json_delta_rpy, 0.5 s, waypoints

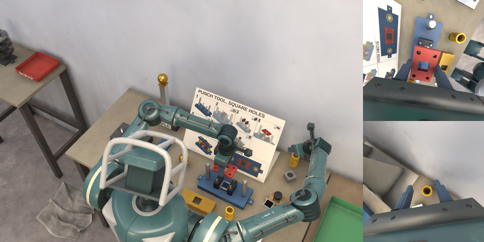R 669 -301 125, 43 44 -78, 71 -70 0, 54. L 399 -90 168, 0 1 -100, -100 0 0, 56. Base. Camera -396 -442 1429, 55 38 -75, 52 -85 -5

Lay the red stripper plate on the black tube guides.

{"right": {"position": {"x": 0.0, "y": 0.3, "z": 0.5}}, "left": {"position": {"x": 2.1, "y": -7.0, "z": -56.5}, "rotation": {"roll": 0.0, "pitch": -0.3, "yaw": -0.5}, "grip": 0.42}}
